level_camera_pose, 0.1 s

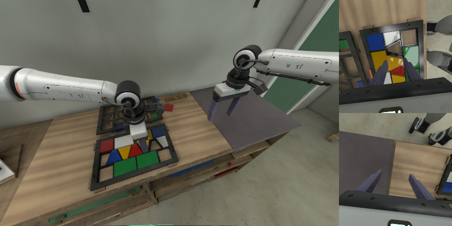R 237 389 362, 0 100 0, -95 0 -31, 96. L -111 445 248, 0 100 0, 31 0 -95, 53. Base. Head 0 46. Camera 502, 0 72 70, 100 0 0
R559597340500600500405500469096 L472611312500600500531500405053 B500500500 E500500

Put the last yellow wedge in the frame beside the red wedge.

L472612312500600500531500405039
